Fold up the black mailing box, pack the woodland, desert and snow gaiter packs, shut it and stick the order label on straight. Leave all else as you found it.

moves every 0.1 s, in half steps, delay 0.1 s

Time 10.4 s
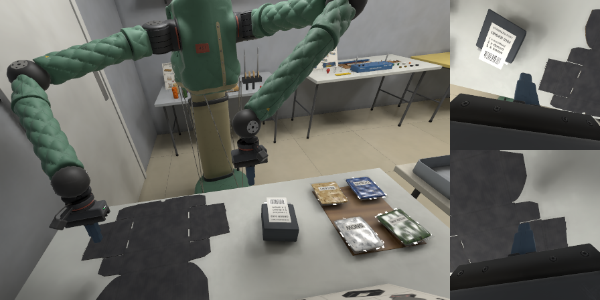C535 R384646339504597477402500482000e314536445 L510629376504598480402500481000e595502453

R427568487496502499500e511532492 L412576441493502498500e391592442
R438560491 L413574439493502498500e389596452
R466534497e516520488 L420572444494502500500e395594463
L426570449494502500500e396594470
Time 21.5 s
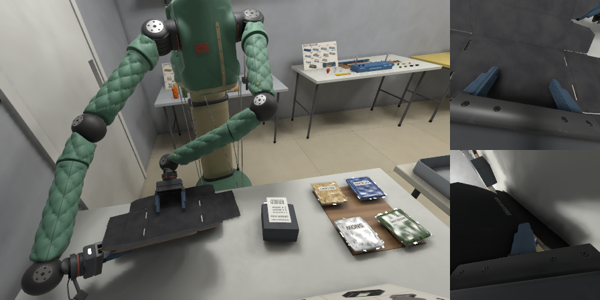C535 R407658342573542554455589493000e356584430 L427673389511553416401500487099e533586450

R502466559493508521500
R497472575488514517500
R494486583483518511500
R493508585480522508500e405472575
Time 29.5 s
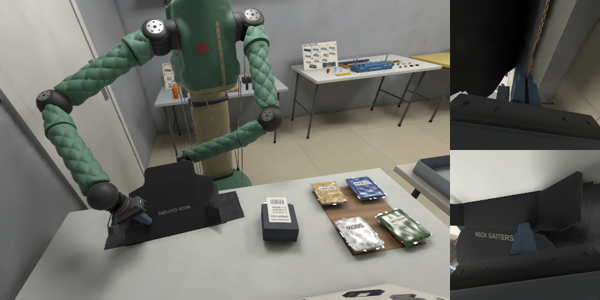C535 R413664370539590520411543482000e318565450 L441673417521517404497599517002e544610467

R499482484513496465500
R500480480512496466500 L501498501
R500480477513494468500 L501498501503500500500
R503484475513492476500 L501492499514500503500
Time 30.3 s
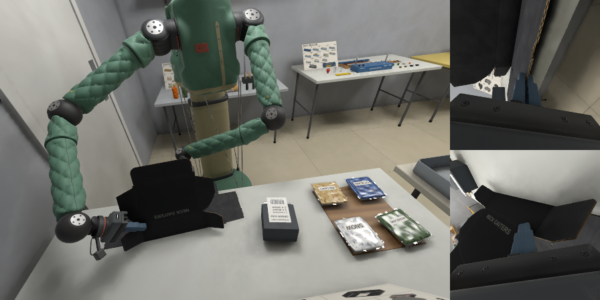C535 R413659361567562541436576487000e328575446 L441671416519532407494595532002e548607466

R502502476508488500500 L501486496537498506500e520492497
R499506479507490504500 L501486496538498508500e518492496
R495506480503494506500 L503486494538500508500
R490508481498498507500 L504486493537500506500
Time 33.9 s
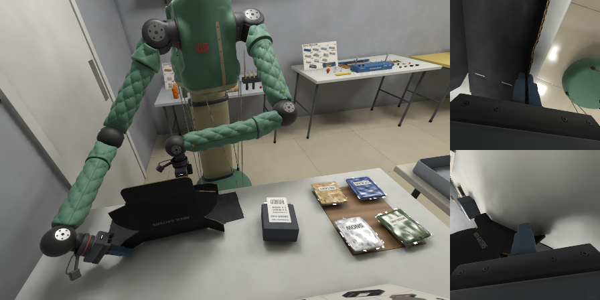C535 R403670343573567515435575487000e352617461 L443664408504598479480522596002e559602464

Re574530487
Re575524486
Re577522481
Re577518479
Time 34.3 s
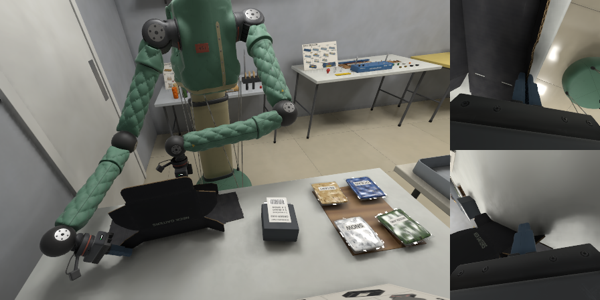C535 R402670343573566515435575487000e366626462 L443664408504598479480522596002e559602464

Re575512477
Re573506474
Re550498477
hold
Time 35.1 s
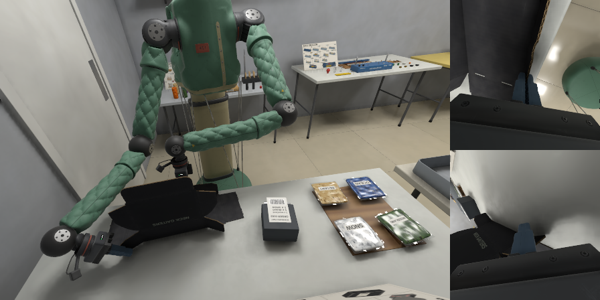C535 R403670343573567515435575487000e384631461 L443664408504598479480522596002e559602464

R451492573483516505500e425534603
R482490573477520508500e468544611
R506492567476520512500
R516492554474518517500
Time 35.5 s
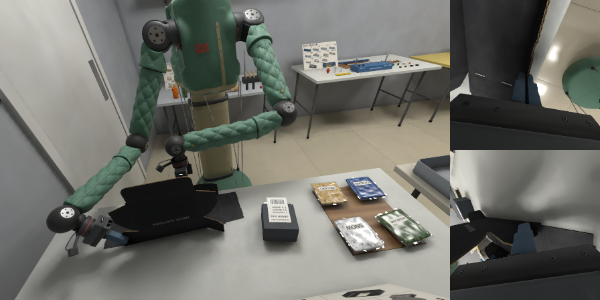C535 R394669356571571500430570485000e370639483 L443664408504598479480522596002e559602464

R523496541476514521500
R525496534478512524500
R528496529480510528500
R529496527481508529500
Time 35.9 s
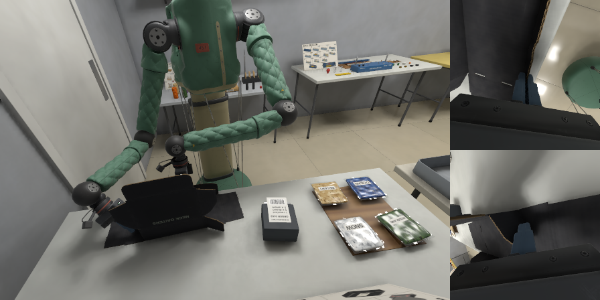C535 R398668365558579479419556483000e370646502 L443664408504598479480521596002e559602464

R534496523483504531500
R539496518487502532500
R547496511490502532500
R555498502491500528500
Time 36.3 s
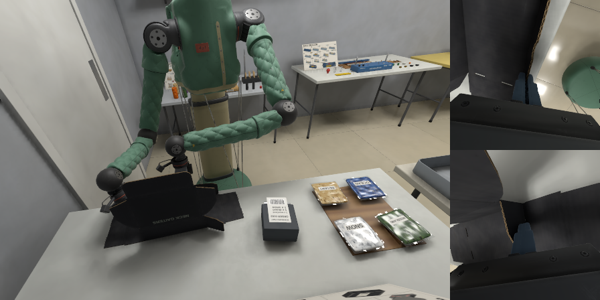C535 R405668370538586467408533481000e371648511 L443664408504598479480522596002e559602464

R568500481494500520500e539506465
R573500463497500508500e552506447
R553498471
hold
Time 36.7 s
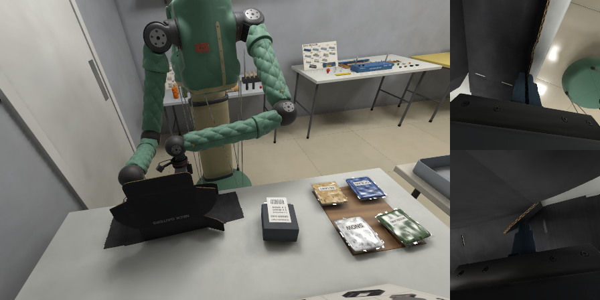C535 R418669366524589462404518480000e377649506 L443664408504598479480522596002e558602464

hold
hold
hold
hold
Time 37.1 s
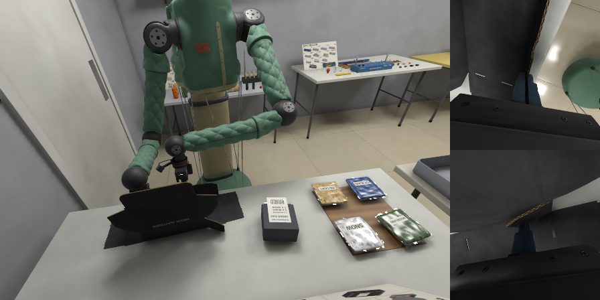C535 R421669365524589462404518480000e378650505 L443664408504598479480522596002e558602464

R480484539513498507500
R455468577525496512500
R441452582530494510500
R437442573531494506500
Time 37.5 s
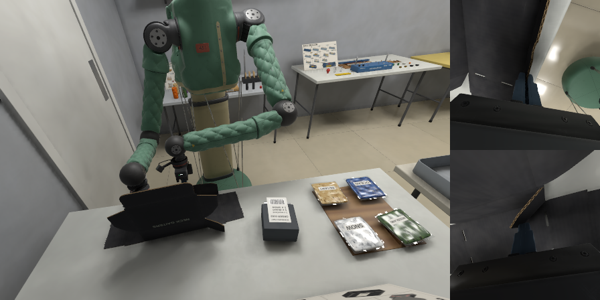C535 R416666372521593471403515480000e373648506 L443664408504598479480521596002e558602464

R431434561531494503500
R428434555528496500500e411454475
R424454560524496499500e364432492
R418480568518496499500e343416516
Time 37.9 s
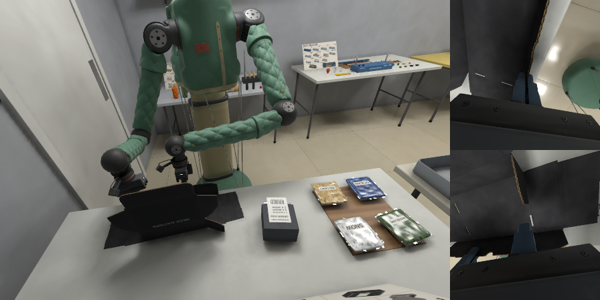C535 R402654385519598491404517480000e360643505 L443664408504598479480522596002e558602464

R427512568516496499500e355412529
R438534560513498499500e371410528
R467566535509500497500e432450519
R496580504e497498503
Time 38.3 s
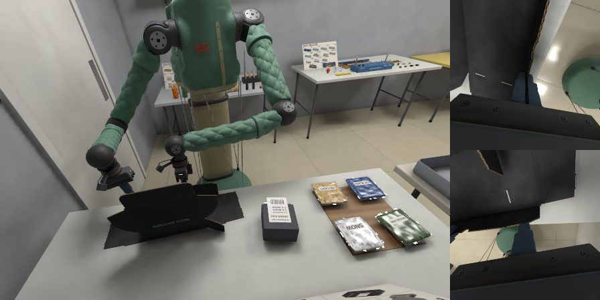C535 R387656399520598503404520480000e328624512 L443664408504598479480522595002e559602464

R516548465e530514462
R529504430e539512423
R551484426e548514412
R572486445
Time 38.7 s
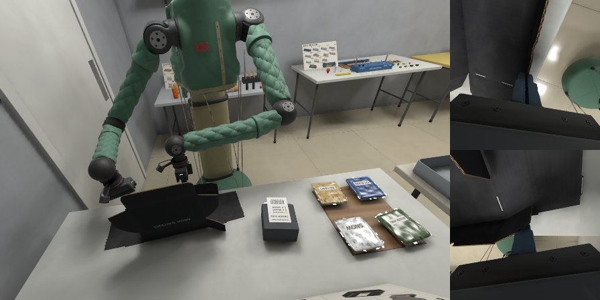C535 R389666392521598504404521480000e330624506 L443664407505598479479522595002e558602464

R587488480
R595492511
R581500547
R563504565
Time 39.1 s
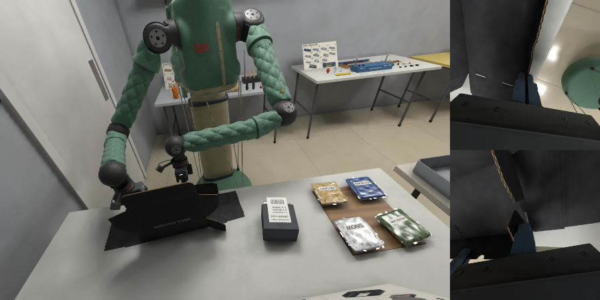C535 R405664386521598504404521480000e340629497 L443664407505598479479522595002e558602464

R533504549
R511500520
hold
hold
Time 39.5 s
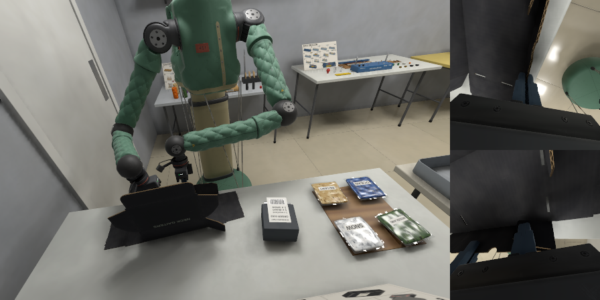C535 R414665395520598504404521480000e341632501 L443664408504598479480522595002e559602464

hold
hold
hold
R500496503
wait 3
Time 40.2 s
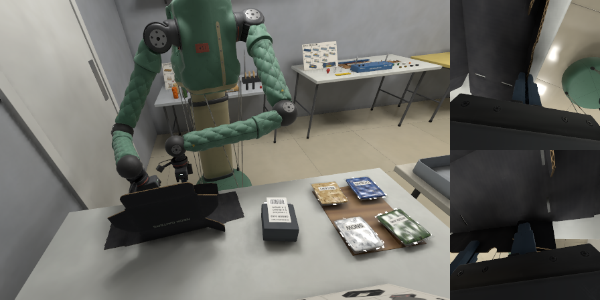C535 R414665395521598504404521480000e342632502 L443664408504598479480522595002e559602464

R498488458
R494476416496500501500
R490454421483502503500
R484438449472504502500e493490487
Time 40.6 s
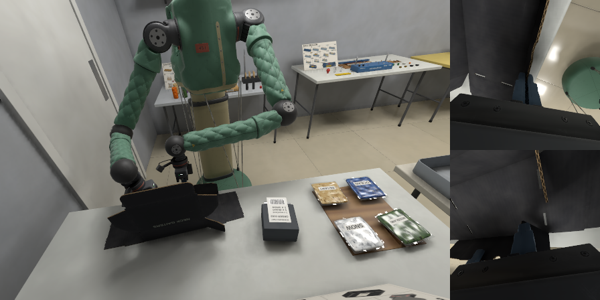C535 R413662383520598502404520480000e344631494 L443664408504598479480522595002e559602464

R472434477463506502500e477494522
R459442495462506501500e467494546
R439460512462506498500
R423480521460506497500 L500498503503500500500
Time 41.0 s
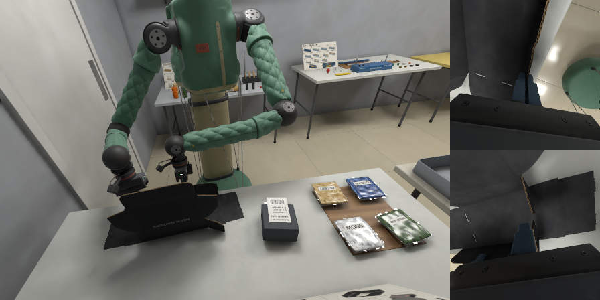C535 R405650379519595476403514480000e338628498 L443664408504598478480522595002e559602464

R415496530460504497500 L501492499508500500500
R416504534463504497500 L503480497516500502500
R424520540462506495500 L504470493520500503500
R437536547462506495500 L504466490521500505500
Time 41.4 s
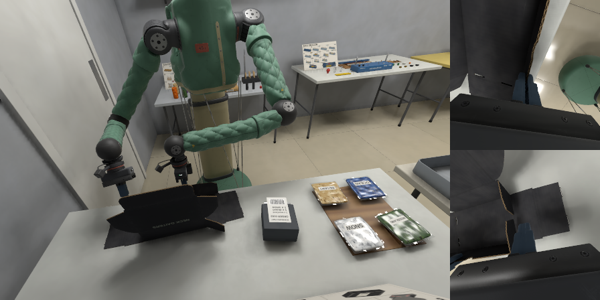C535 R388650385520584450403511479000e328626523 L443661407503599485480515597002e558601464

R447554554462504495500 L504470490518500505500
R458564552463504497500 L503478494514500503500
R474584531472504497500 L503488497510500502500
R489588500484502498500e539526523
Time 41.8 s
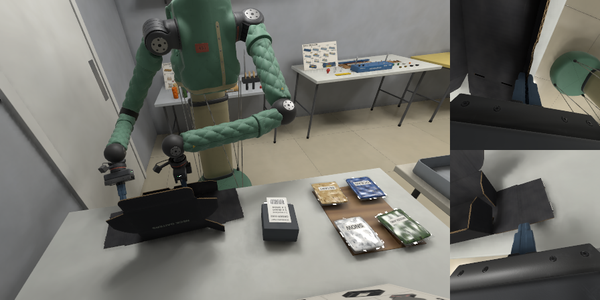C535 R377662395521567429403509480000e332628554 L444656405501600497480503598002e557599462

R503560466
R511520448497500497500
R512482461502500484500
R509460489508500470510 L501498504
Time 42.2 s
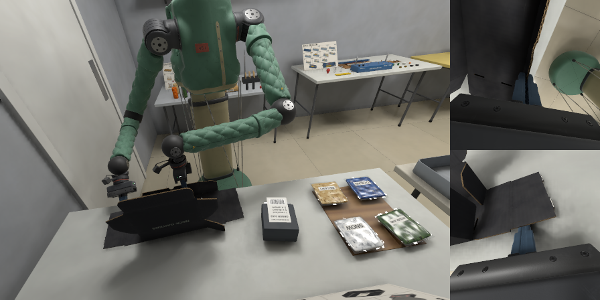C535 R377673387523563426403511479000e338633552 L444656404501600498479502598002e557599462

R506450500513498465509 L500506508
R504452501518496466520 L500516508
R506452494522494468500e457468453 L501526507e489504500
R509456492523492469520e464474446 L503528506506502500500
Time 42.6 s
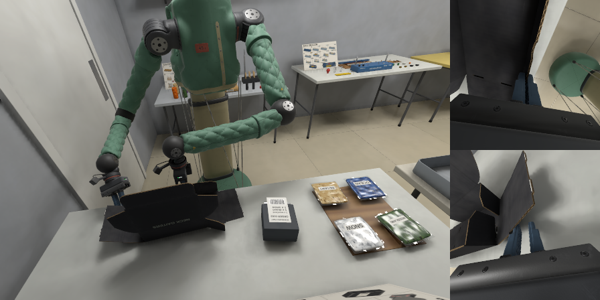C535 R378664386539563433409536481020e329626547 L443658405500600497479503598003e557600462

R513456487525492471500e467476440 L504526504508502500500
R517458486526490472518 L503520503508502500500
R526462481526486475500 L501510501
R534468478526482478516 L503506506
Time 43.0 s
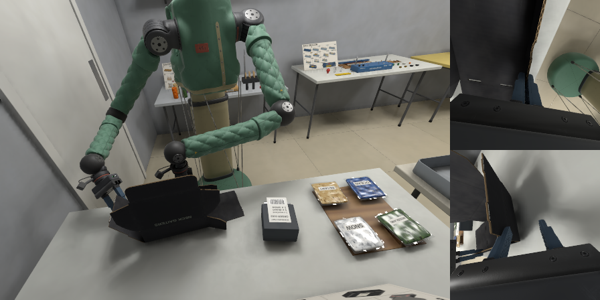C535 R381656383557564448420558484052e321621536 L443662404499600500478500598004e556602463

R547472471527480482500
R559476468529478483507 L504512510506504497500
R570482474526478486500 L503514509
R574492487521482490492
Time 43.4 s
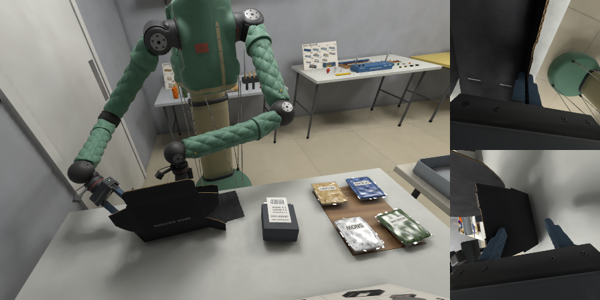C535 R391652377570564470430570485074e320618518 L444663405500600500479500598003e556602463

R572498500511490497500
R566502508504496504490
R548506509498498518500
R530508505494500531496
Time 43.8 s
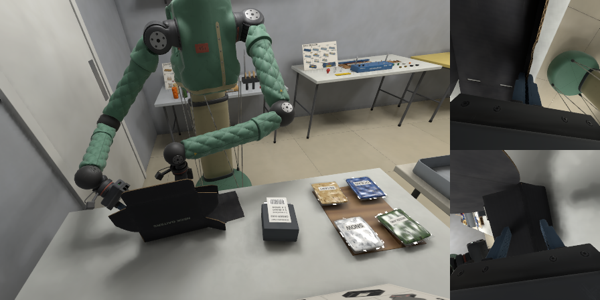C535 R406653376572567480431570486057e324620507 L444663405500600501479499598002e556602463

R516510502490502535500
R510514502488502537495
R506514500487504538500
R501516499484504538494
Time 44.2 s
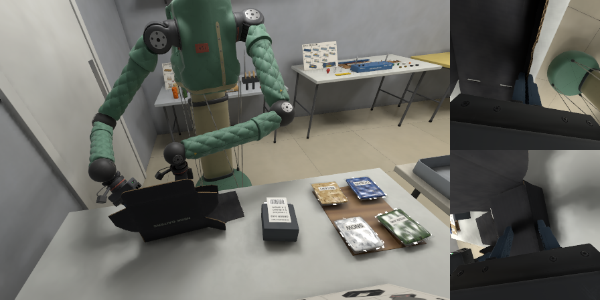C535 R409656376552581474415549482048e321615503 L444663405500600501479499598002e556602463

R500516497482504536500
R499518496482504534492e517512489
R497516494478504532500
R497518494474504528488
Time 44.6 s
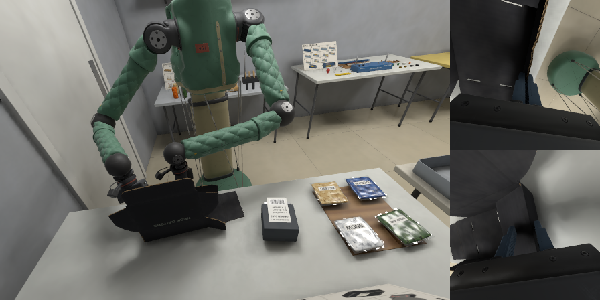C535 R408659375530588462405523480035e321615501 L444663405500600501479499598002e556602463

R494520491471502528500
R494524491471502525500
R497516494481502515500
hold
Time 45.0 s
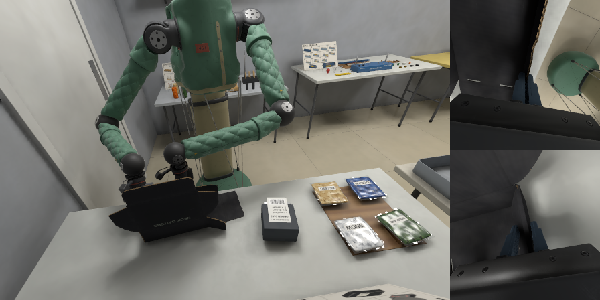C535 R407663373513582445402501479024e324618504 L444663405500600501479499598003e556602463

R497498500
hold
R497500500500500500497 L501498504
R499516496
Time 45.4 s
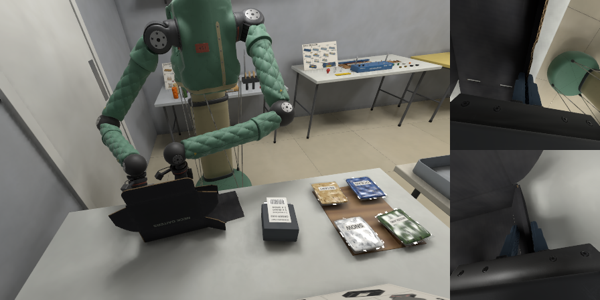C535 R407664373512582444402500480024e325619505 L443663405500600501479499598003e555602463

R499534493500500500506
R497536494
R497530497
R500524500
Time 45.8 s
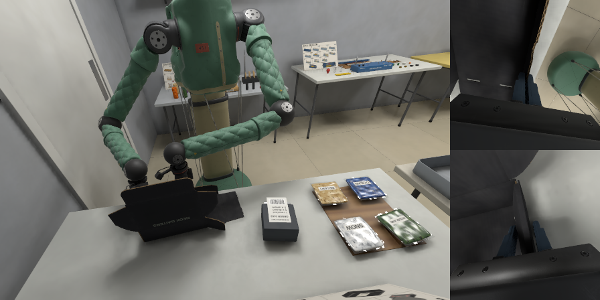C535 R407669372513582444402501479031e326621505 L443663405500600501479499598002e555602463

R503526503
R503522503
R500514503
R500502503
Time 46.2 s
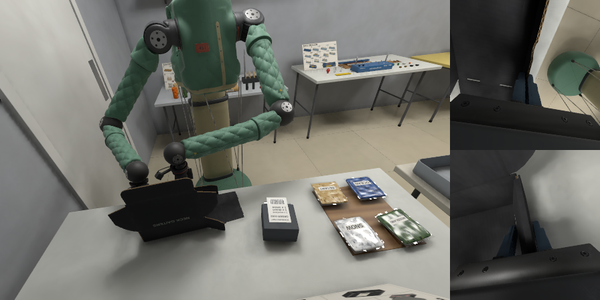C535 R408671372513582444402501479031e327622505 L443663405500600500479500598002e555602463

R499490501499502501489
R494486500
R492486500496502501481
R489488500497500503500
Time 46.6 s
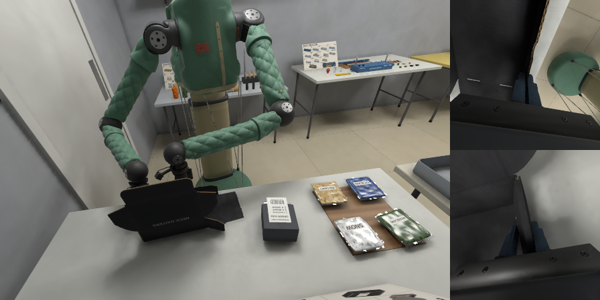C535 R407670372513582445402501479025e327621505 L443663405499600501480499598002e556602463

R489490500
R490492498
hold
hold
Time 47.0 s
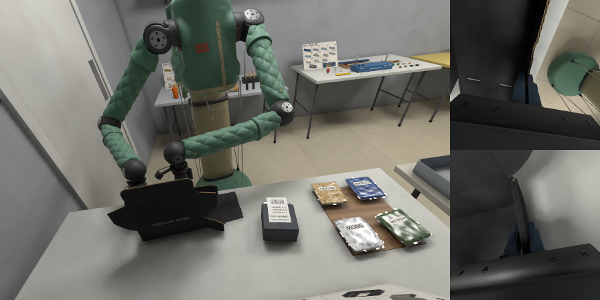C535 R406669372513582444402501479016e326620505 L443663405499600501480499598002e556602463

R499496499499500501492
R499496499499502501492
R497496500499502501493
R499494501499500501495
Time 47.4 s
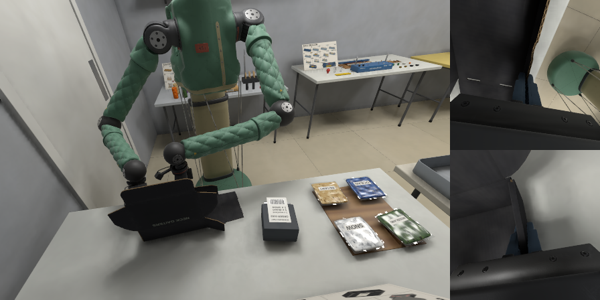C535 R406670371512582444402501480010e326620505 L443663405500600501479499598002e556601463

R500494500499500501495
R500494500500500500495
hold
hold
R501498501499500499508
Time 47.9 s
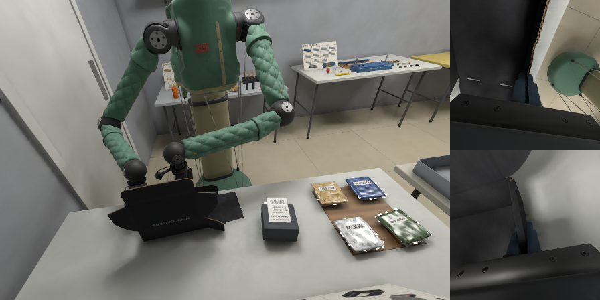C535 R406670371511582444402500480009e326620505 L443663405500600501480499598002e556601463

R501502501
R499508501
R499516501
R499522501
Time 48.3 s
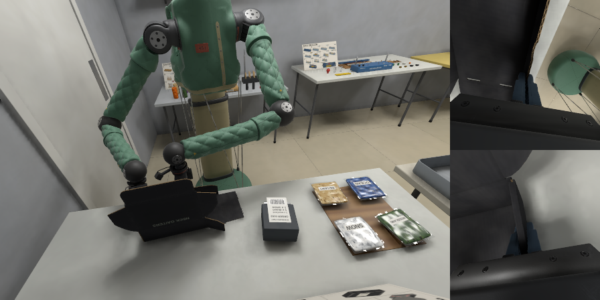C535 R406670371512582444402500479009e326621505 L443663405501600501480499598002e555601463

R499526501
R500524500
R500524500
hold
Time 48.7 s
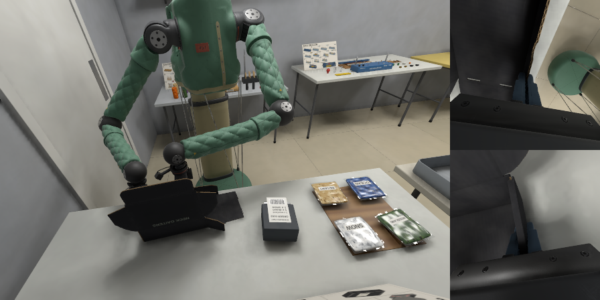C535 R406672372512583445402500479010e326621505 L443663405501600501480499598002e555601463

hold
hold
R500510500
R501500499494500500490 L501498504501500501517
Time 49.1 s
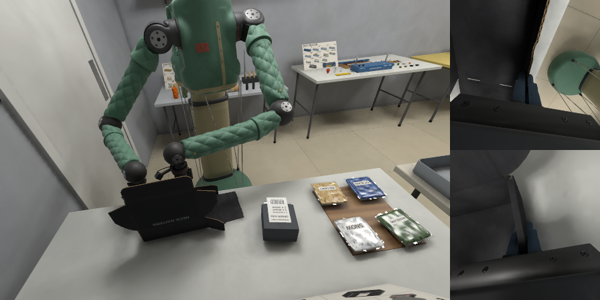C535 R406672372512583446402500479010e326621504 L443663405501600501480499598002e555601463

R501498499
hold
hold
L503488503
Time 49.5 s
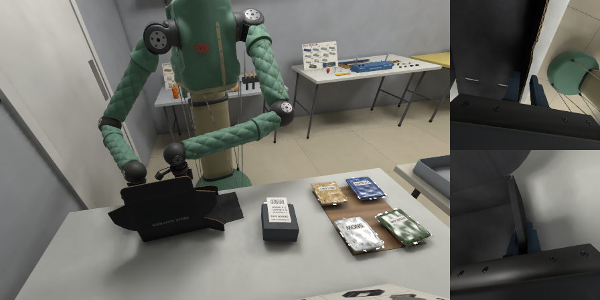C535 R405672371511583446402500479009e326621504 L443664405500600501479499598019e555602463

R503500503496500499500 L507454504501498501500
L514424509501492501493
L534444518501480501500
L552482528503468503490
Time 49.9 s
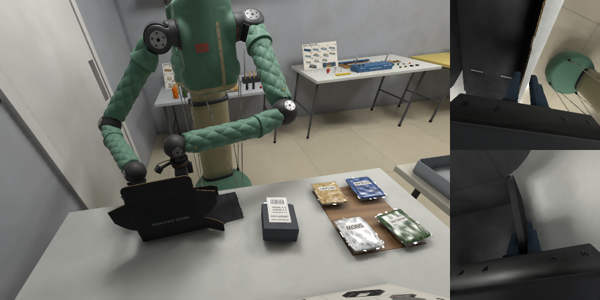C535 R405671371512583445402500479009e326621505 L446654406499600502475498597012e558600462

R500500503 L559502532503464506500
R496500501 L556506532501464504492
R490500498 L550508529503462503500
R484500498 L541512528504462504500e532526536
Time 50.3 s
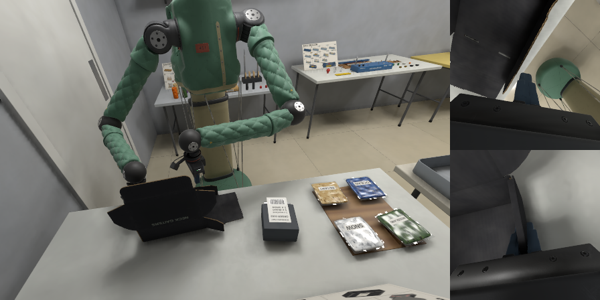C535 R405671371512583445402500480009e326621505 L458654412495600503451495587000e570605470

R480502497 L531526517504462504500
R477500497 L522542509503462503500
R477500497 L516548499501464504500
R479500495 L510546487501464504500
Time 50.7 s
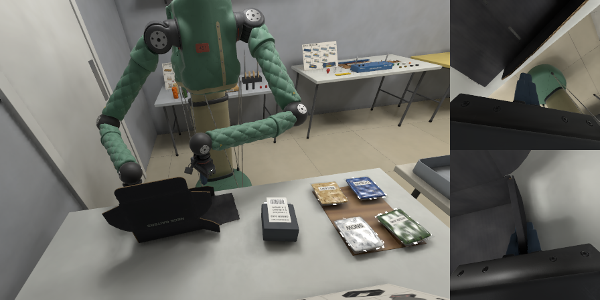C535 R401671370511583445402500480009e324619505 L463661415492600503428492569000e575611478

R482500495 L503530472503462506500
R483500497 L498510455503462506500
R486500500 L492502443501462504500
R492502500 L485502439501464504500
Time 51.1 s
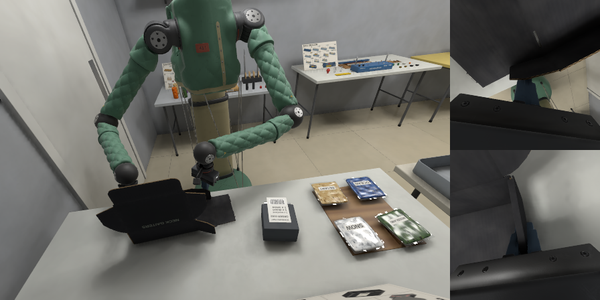C535 R397671369511583445402500481009e322617506 L464666407487599503413487547000e572617482

L473500440501462504500
L463496444501462504500
L451496461501462504500
L442496475501462504500e432504485
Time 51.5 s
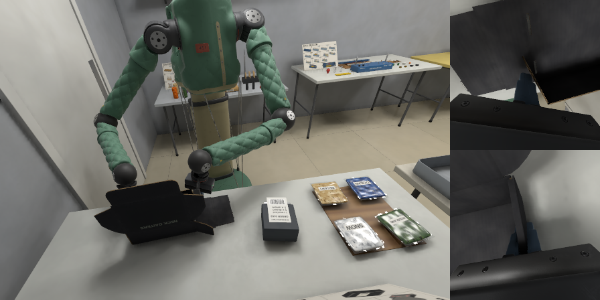C535 R396672369511583446402500481009e322617505 L457667395484599501403484521000e562618479

L438496493501464504500e436508492
L436494509501464504500e441516502
L440496527501462504500e447524515
L448496536501464504500
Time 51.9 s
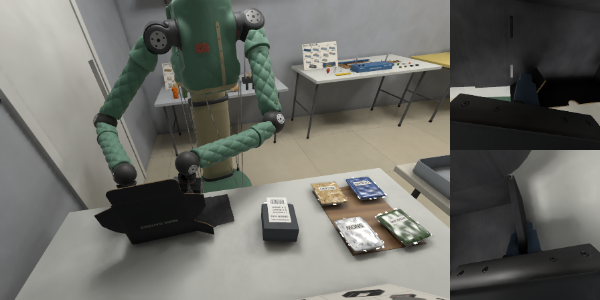C535 R396672369511583445402500480009e321616505 L444667394481598498402481493000e550621479

L468498528500478503500
hold
hold
hold
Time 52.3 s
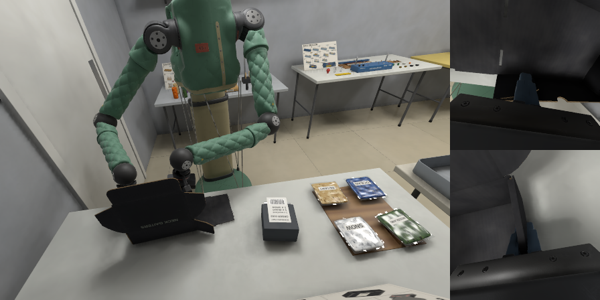C535 R396671369512583445402500479009e321616505 L438667398480598495404480480000e545625483

hold
L523484466499500504500
L545474434498500510500
R501500501 L566478439495500521500
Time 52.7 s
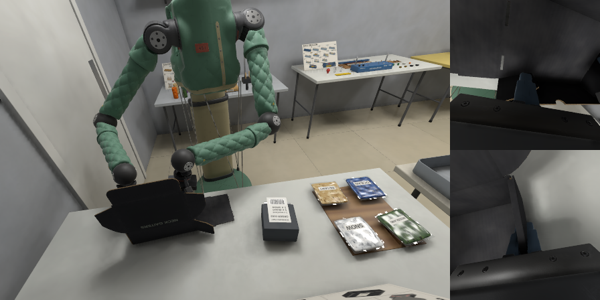C535 R396671369512583445402500480009e321616505 L441665393478597495405478480000e546624482

L576490466494502531500
L585496484492502535500
L585498490492500535500
L591504490492498535500e566522553
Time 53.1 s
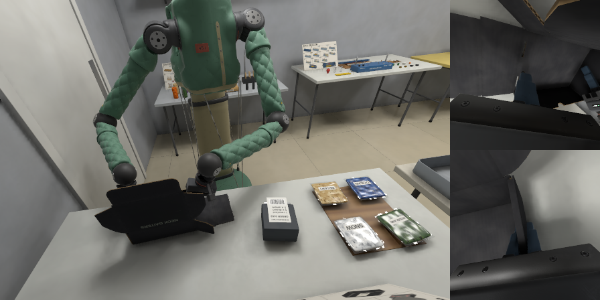C535 R396671369512583445402500480009e321616506 L457663385457590492412457482000e557626487

L595506486492500535500
L598508478492500532500
L590508463494500531500
L559510437494500523500
